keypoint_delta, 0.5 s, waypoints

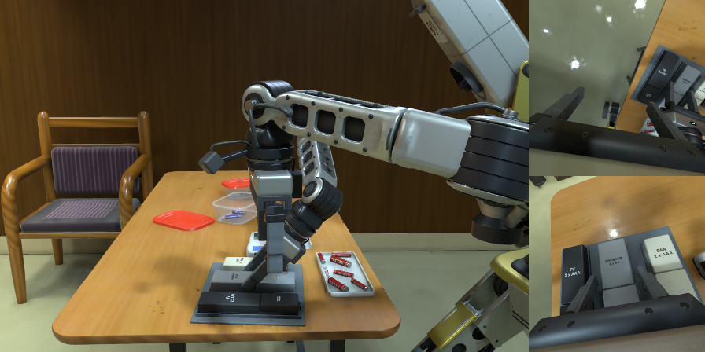R -27 403 855, -64 77 3, 5 0 100, 69. L 7 262 650, 0 100 0, -12 0 99, 110. Base. Camera 438, 0 23 97, 100 0 0

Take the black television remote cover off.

R500469500 L500500500
